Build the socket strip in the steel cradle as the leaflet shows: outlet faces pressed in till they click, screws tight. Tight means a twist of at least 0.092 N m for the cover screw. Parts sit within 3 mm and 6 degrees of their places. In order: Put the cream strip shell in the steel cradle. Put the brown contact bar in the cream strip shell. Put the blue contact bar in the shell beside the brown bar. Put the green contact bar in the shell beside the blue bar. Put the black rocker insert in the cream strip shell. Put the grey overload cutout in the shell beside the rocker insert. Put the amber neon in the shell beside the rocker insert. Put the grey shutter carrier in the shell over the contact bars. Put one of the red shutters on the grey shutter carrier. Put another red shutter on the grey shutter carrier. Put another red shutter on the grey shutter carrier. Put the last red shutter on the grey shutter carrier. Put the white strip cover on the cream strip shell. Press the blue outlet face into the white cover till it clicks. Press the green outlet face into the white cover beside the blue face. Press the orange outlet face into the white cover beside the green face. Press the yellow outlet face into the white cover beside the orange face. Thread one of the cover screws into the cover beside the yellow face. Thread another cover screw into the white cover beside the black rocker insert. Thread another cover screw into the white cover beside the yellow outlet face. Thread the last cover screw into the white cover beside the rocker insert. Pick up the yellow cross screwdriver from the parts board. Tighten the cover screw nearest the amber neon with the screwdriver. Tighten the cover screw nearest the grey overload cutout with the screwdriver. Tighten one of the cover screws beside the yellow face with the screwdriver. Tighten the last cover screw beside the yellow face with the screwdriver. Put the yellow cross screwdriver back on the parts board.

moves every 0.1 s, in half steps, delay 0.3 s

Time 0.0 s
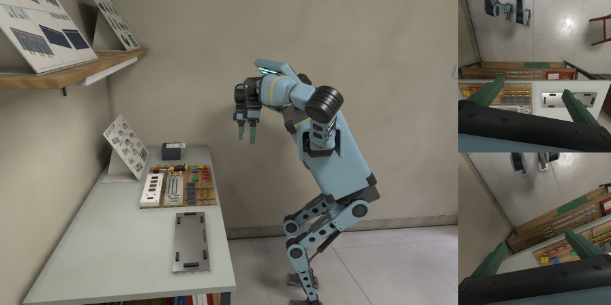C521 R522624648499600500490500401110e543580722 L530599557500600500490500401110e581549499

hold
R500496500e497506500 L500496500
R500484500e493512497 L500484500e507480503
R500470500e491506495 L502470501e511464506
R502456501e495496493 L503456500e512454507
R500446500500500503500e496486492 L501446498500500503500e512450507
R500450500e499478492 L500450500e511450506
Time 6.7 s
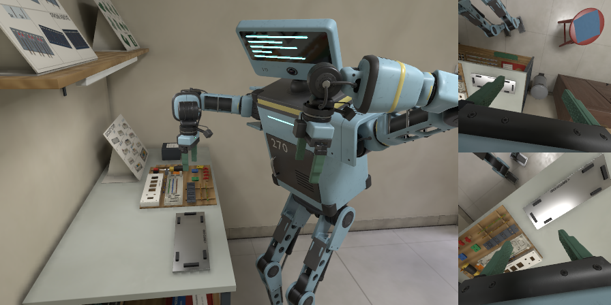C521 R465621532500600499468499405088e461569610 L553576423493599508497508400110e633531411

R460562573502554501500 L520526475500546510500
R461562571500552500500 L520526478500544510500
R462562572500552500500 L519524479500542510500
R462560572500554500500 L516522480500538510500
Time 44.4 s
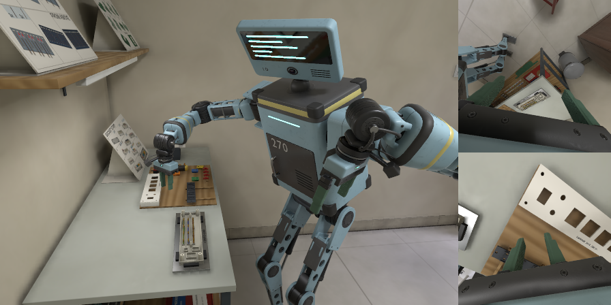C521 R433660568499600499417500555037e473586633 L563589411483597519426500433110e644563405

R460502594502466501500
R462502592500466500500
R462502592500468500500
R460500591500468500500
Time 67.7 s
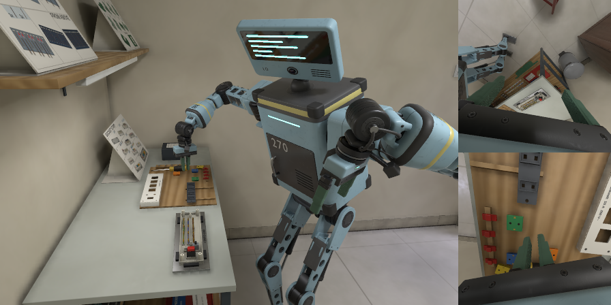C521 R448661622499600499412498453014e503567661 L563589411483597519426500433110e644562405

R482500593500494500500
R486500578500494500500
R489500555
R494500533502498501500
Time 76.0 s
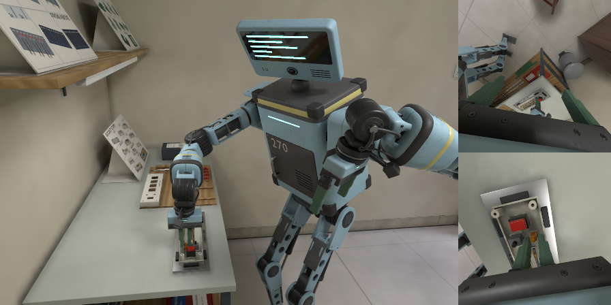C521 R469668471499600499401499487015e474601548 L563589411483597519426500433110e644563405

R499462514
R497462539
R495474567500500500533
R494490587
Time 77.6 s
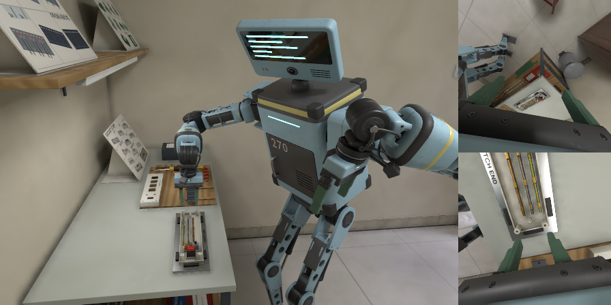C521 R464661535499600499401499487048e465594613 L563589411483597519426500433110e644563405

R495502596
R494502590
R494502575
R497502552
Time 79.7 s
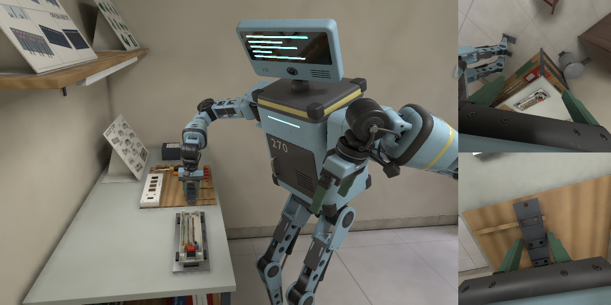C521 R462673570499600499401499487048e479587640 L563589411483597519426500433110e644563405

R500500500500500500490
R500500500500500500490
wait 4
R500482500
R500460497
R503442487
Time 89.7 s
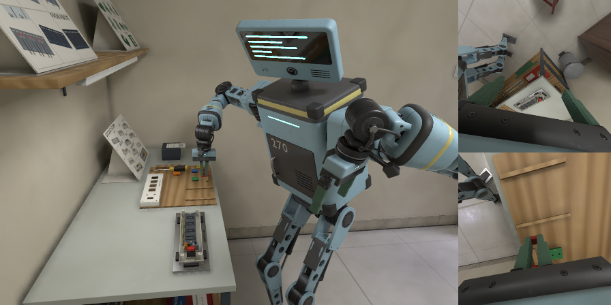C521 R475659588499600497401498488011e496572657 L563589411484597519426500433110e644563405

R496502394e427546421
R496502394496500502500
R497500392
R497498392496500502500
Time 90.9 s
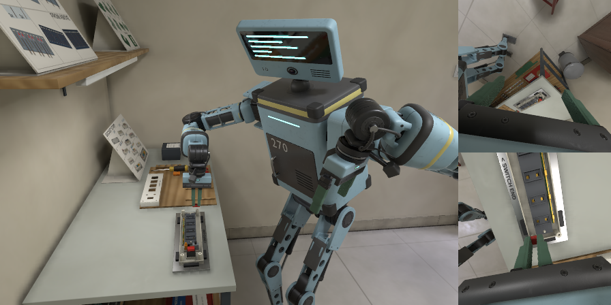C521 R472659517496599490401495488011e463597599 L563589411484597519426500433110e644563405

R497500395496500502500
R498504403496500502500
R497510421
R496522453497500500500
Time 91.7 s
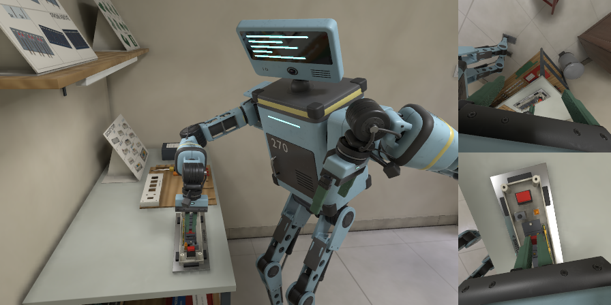C521 R472663482494599486401493488011e467602566 L563589411483597519426500433110e644563405

hold
R500506503
R500510503
R499512502502500501500
R500510500
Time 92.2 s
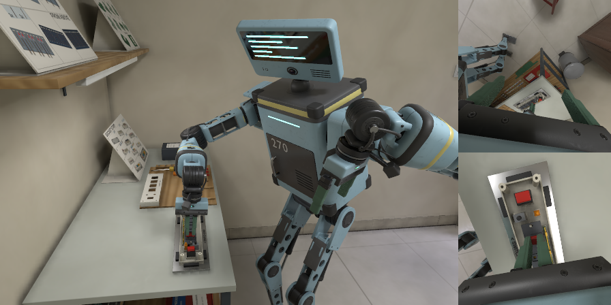C521 R472664482494599486401493488011e467603566 L563589411483597519426500433110e644563405

R505506504
R505502507501500498500
R502504504513498493500
R500506500523498490500
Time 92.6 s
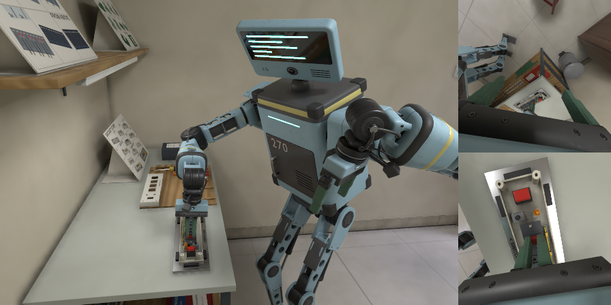C521 R472666482494599487401492488011e467603566 L563589411483597519426500433110e644563405

R500506497519500492500
R500502497508500496500
R498502499
hold
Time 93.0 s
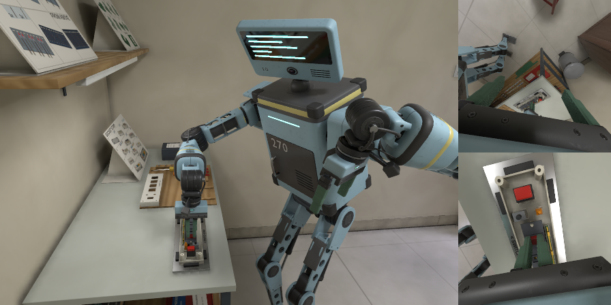C521 R472667482499600498401498487011e469602560 L563589411483597519426500433110e644563405

hold
hold
R500502500500500500510
R500502500500500500506
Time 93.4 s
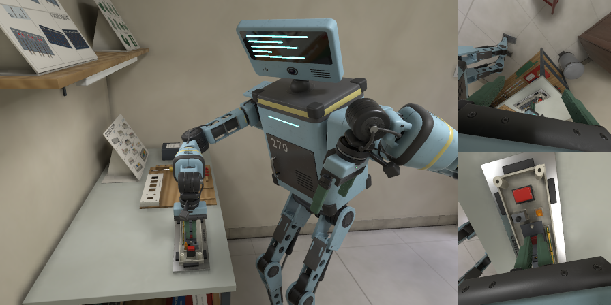C521 R472667482500600500401500487011e469602559 L563589411483597519426500433110e644563405

hold
hold
R500492500
R500472500
R499460517
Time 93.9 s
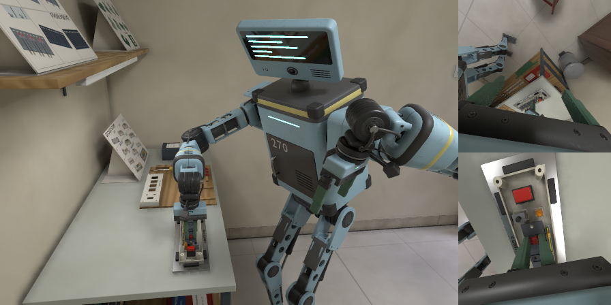C521 R472667482500600500401500487017e469602559 L563589411483597519426500433110e644563405

R498466550
R500478580500500500503
R502490597
R503500605e482492599
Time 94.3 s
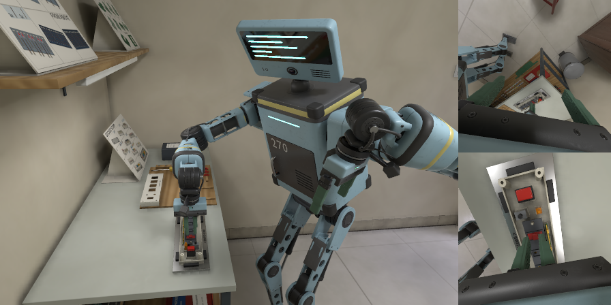C521 R472661485499600500401499487017e466600565 L563589410483597519426500433110e644563405

R503504608
R504502606501502498500
R504502606
R503504608
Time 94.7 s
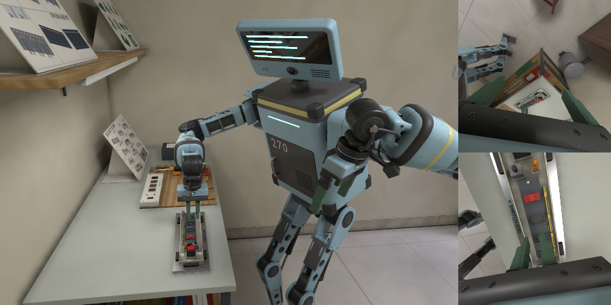C521 R472660507499600499401499487020e462598587 L563589411483597519426500433110e644563405

R503504608502500501500
R503502605
R503502605
R503502608
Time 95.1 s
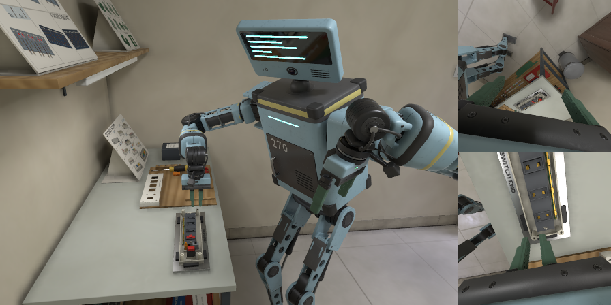C521 R473660531500600499401499488020e465595611 L563589411483597519426500433110e644563405

R503502608500502500500
R503502605
R503502605
R504502606
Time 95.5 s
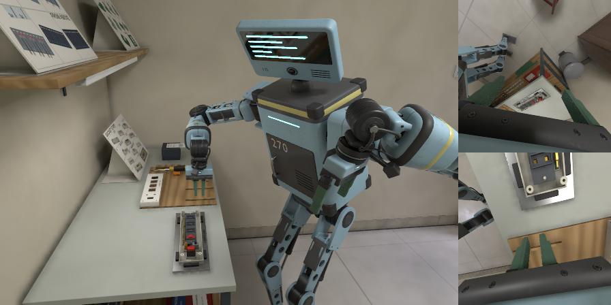C521 R474661554499600499401499488020e474589634 L563589411483597519426500433110e644563405

R503502608
R502502607
R504502606
R504500606e578442547
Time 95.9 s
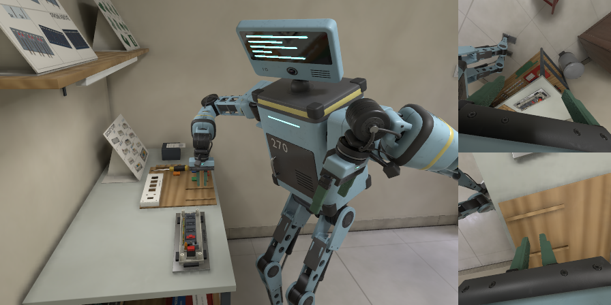C521 R474661578499600499401499489020e489577652 L563589411483597519426500433110e644563405

R503500605e577450539
R503502602
R502502599498502499500
R502502584
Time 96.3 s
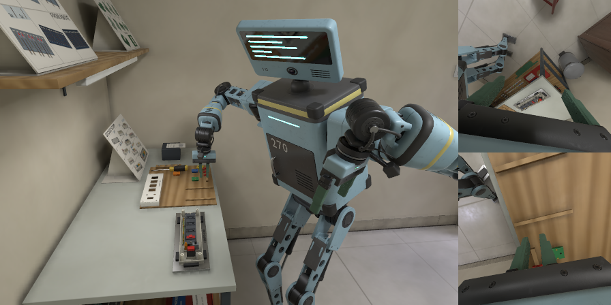C521 R475661602499600499401499489020e507565663 L563589411483597519426500433110e644563405

R502500558
R501500534
hold
hold
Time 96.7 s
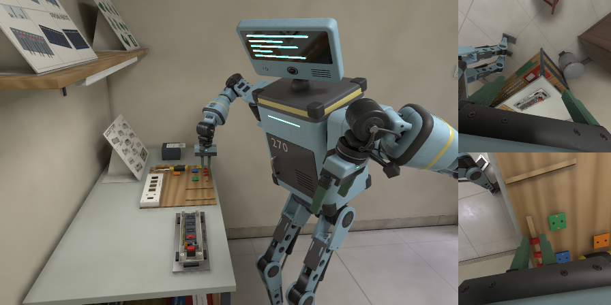C521 R475662622499600498401499490020e517557666 L563589411483597519426500433110e644563405

hold
R500500500
R500502500
R500512500501498498500
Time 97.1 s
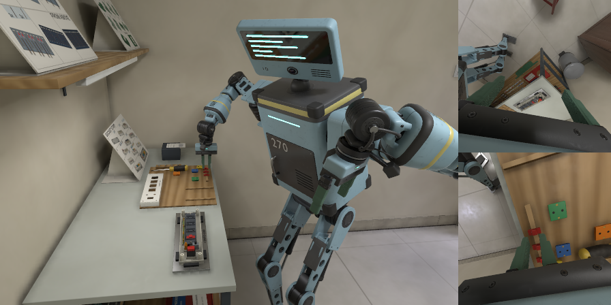C521 R475662624499600498401499490020e518556666 L563589411483597519426500433110e644563405

R501524498501496498500
R500534500
R500538500
R500532500
R500522500
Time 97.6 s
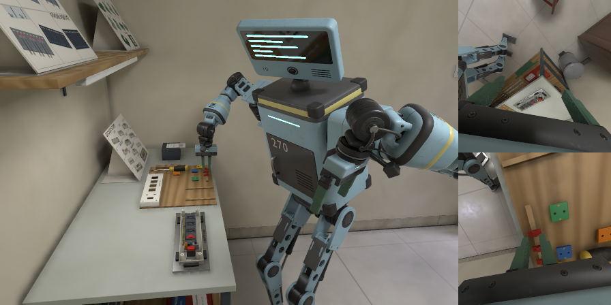C521 R475666624500600499401500488020e514558665 L563589411483597519426500433110e644562405

hold
R500502500
R500502500500500500480
hold
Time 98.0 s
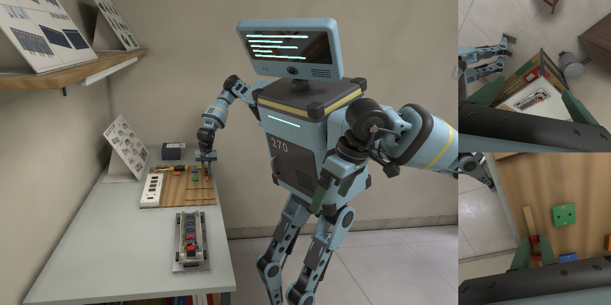C521 R475672624500600499401500488020e511560665 L563589411483597519426500433110e644562405

hold
hold
hold
hold
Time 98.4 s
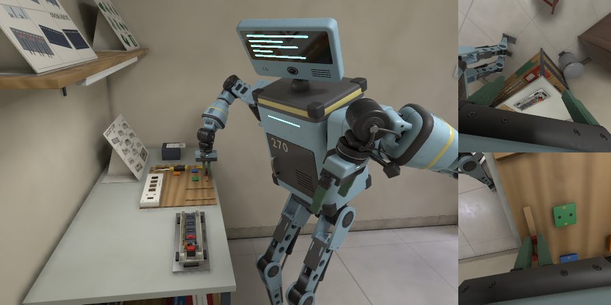C521 R475672624500600499401500488011e512560665 L563589411483597519426500433110e644562405

R500482500
R500460497e529488508
R498440483
R499436463502500501500
R497458433503500500500
R496488407
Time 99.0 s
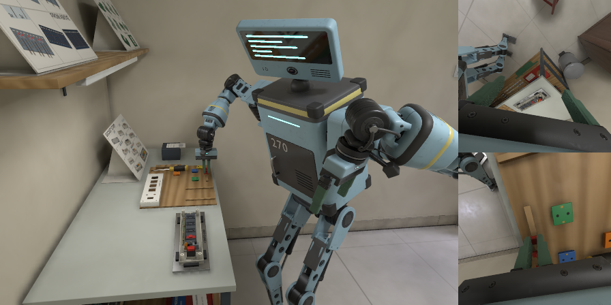C521 R475666624500600499401500488011e516558666 L563589411484597519426500433110e644563405

R494502395504500498500
R494502395
R496500394503500500500
R496500394
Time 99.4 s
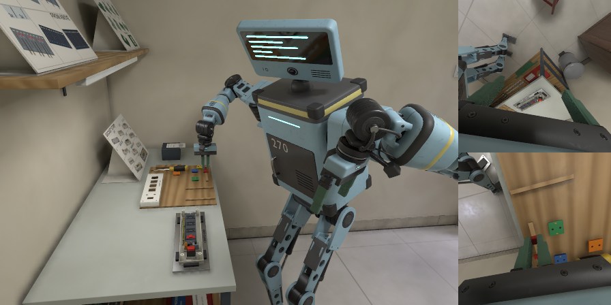C521 R475658607500600501401500488011e506564663 L563589411483597519426500433110e644563405

R496502394501498498500
R496502394503500497500
R494500395503500500500e424552413
R494500395503500500500e430544405
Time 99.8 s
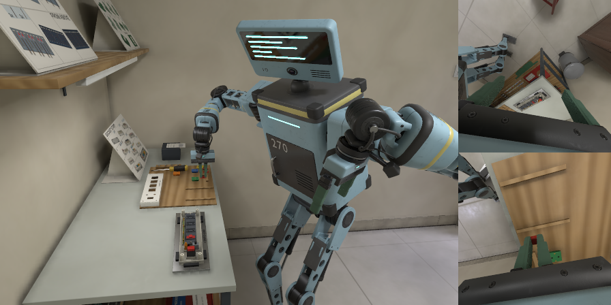C521 R474658584501600503401501488011e488578651 L563589411483597519426500433110e644563405

R496500394503500500500e438542401
R497502395503500500500e447540396
R496502397504500498500e456534395
R494500395e464528392
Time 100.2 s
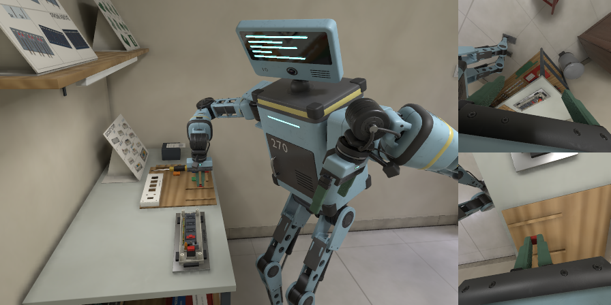C521 R473658560502600506401503488011e472589630 L563589411483597519426500433110e644563405

R496500394501500498500e473524393
R497500395501500498500e480518391
R497500395501500498500
R497502395503500500500
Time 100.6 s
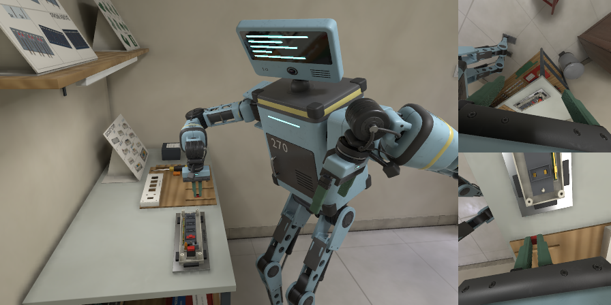C521 R472659537503600508401504488011e464596606 L563589411484597519426500433110e644563405

R496500394503500500500
R496502397
R496504407501500498500
R497510423
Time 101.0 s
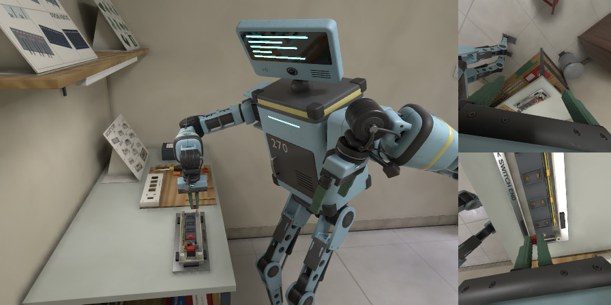C521 R471659513505599511401506488011e463598581 L563589411484597519426500433110e644563405

R498522455
R498532483
R498524499
hold
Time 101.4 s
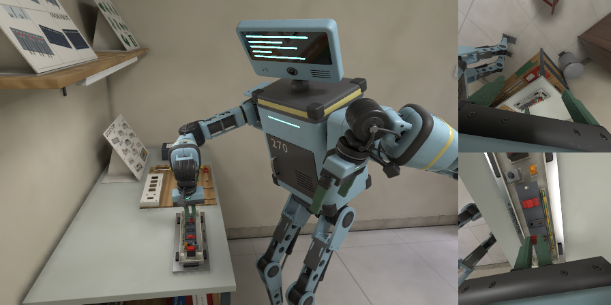C521 R471660494506599512401507488011e466599564 L563589410483597519426500433110e644563405

hold
hold
R499506502
R499512502503498500500
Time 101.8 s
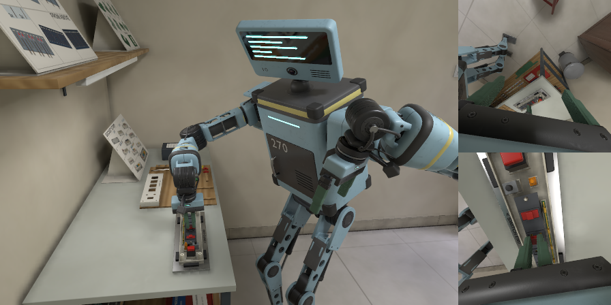C521 R471664493505599512401507488011e467601564 L563589411483597519426500433110e644563405

R500512503
R500510500
R498506496
R495504493497500500500
R497506495486500504500
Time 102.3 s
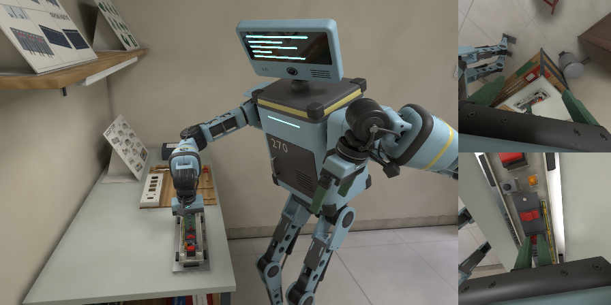C521 R470666494505599513401507487011e467601564 L563589411483597519426500433110e644563405

R499506502477500510500
R502504504481500508500
R502504504492500504500
hold
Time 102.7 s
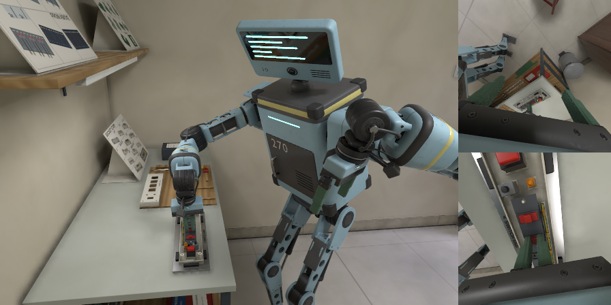C521 R470667493503600506401504487011e466602568 L563589410483597519426500433110e644563405

hold
hold
hold
R500500500500500500500
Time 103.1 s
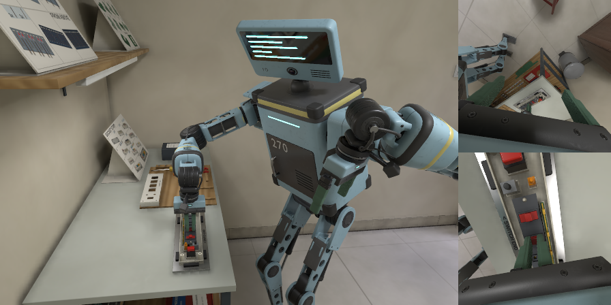C521 R470667493500600500401500487011e466603571 L563589411483597519426500433110e644563405

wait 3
R500500500500500500510
R500500500500500500506
hold
hold
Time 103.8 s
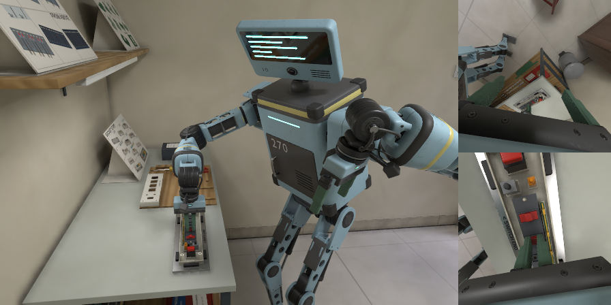C521 R470667493500600500401500487020e466603571 L563589411483597519426500433110e644563405

R500494500
R500476500
R501464511
R501464540
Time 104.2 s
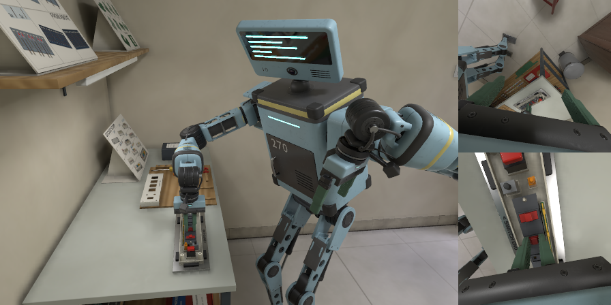C521 R470667493500600500401500487017e466603571 L563589411483597519426500433110e644563405

R502474571500500500503
R502488594
R503498605
R504502606
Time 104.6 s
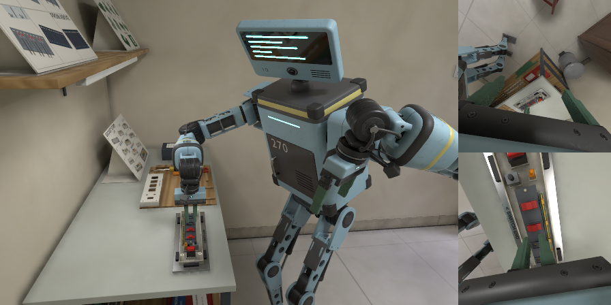C521 R470659502499600499401499487019e463599579 L563589410483597519426500433110e644563405

R503502605
R503502605
R504502606
R504502606
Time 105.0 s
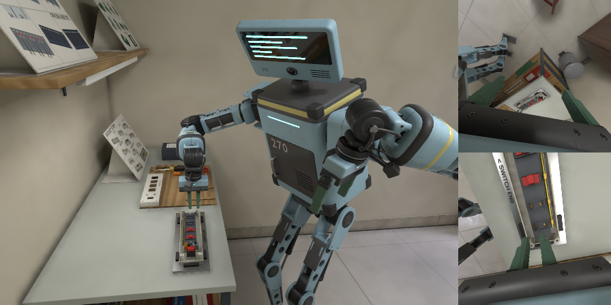C521 R471659525500600499401499487020e464597603 L563589411483597519426500433110e644563405

R504502606
R504502606
R503502605500502500500
R502502607
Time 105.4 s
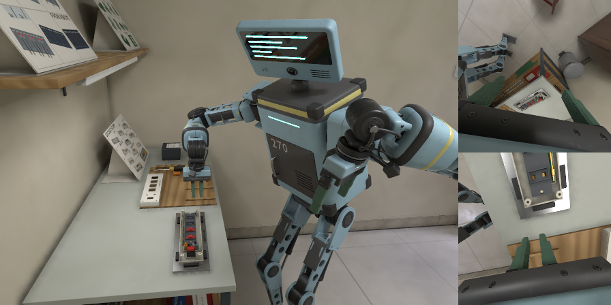C521 R472660549500600499401500487020e471592626 L563589411483597519426500433110e644563405

R503502608
R504502606
R503502605
R503502605
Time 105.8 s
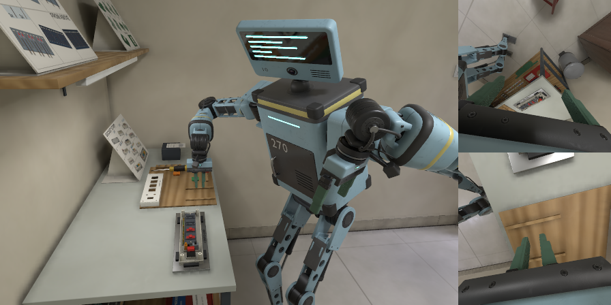C521 R472660573500600499401499488020e484582647 L563589411483597519426500433110e644563405

R504500606
R504500606e575448540
R504502606
R503502605
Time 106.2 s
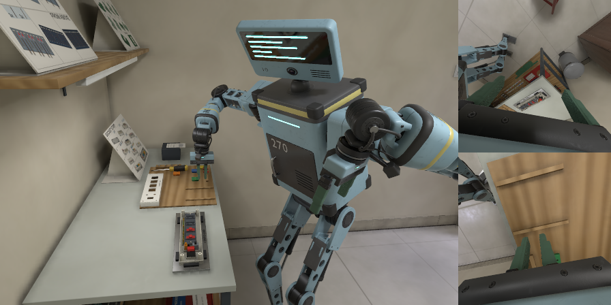C521 R473661596500600499401499488020e500568660 L563589411483597519426500433110e644563405

R504502603
R504500598
R504500585
R501500562
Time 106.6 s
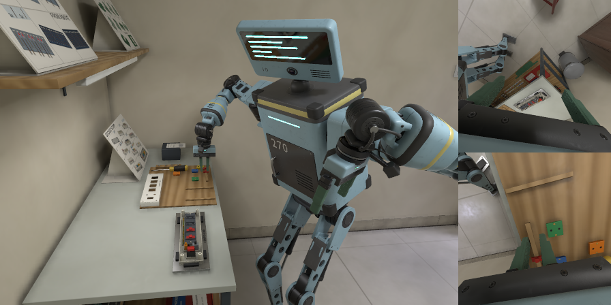C521 R474661620499600499401499488020e515558665 L563589411483597519426500433110e644563405

R501500540e516494503
R499500517e510502503
hold
hold
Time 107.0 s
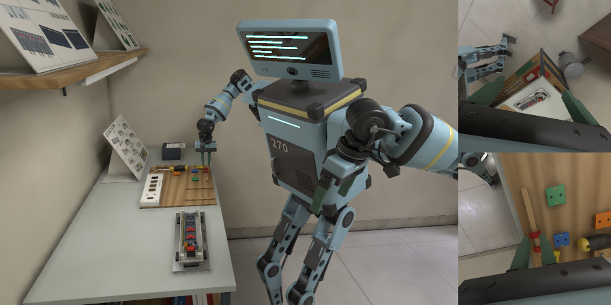C521 R474661634499600499401499488020e521553666 L563589411483597519426500433110e644563405

R501500498
R500506500
R500516500
R497528500
